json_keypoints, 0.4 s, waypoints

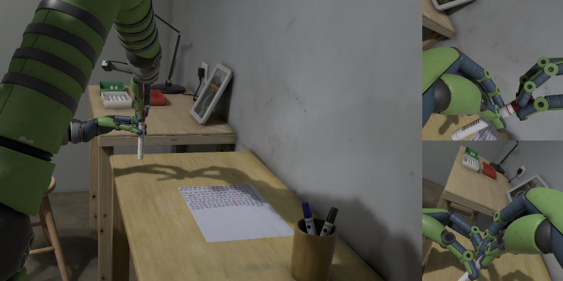R 722 18 191, 22 16 -96, 83 48 27, 3, tips 15 33 146, 24 48 143, 5 56 143. L 727 25 146, 18 -98 0, -98 -18 0, 11, tips 14 -28 146, 24 -54 144, 6 -54 144. Camera -287 -732 528, 84 45 -30, 49 -87 7
{"right": {"points": [695.3, -1.7, 306.3, 712.1, 12.1, 187.7, 731.6, 23.2, 194.0], "thumb": [15.2, 33.3, 146.5], "index": [23.5, 47.5, 142.7], "middle": [4.7, 55.5, 143.4]}, "left": {"points": [706.2, 143.5, 146.7, 712.0, 22.6, 146.3, 742.5, 28.0, 146.1], "thumb": [13.9, -28.0, 146.4], "index": [23.6, -53.7, 144.0], "middle": [5.9, -54.3, 144.4]}}

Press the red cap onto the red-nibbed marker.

{"right": {"points": [695.6, -1.8, 295.2, 712.4, 12.3, 176.8, 729.2, 21.9, 182.0], "thumb": [17.2, 59.3, 142.5], "index": [19.5, 34.5, 135.7], "middle": [5.7, 44.5, 139.4]}, "left": {"points": [705.5, 142.6, 151.5, 716.3, 22.6, 151.6, 736.1, 26.1, 151.6], "thumb": [16.9, -57.0, 143.4], "index": [20.2, -37.1, 136.6], "middle": [5.2, -43.0, 139.0]}}
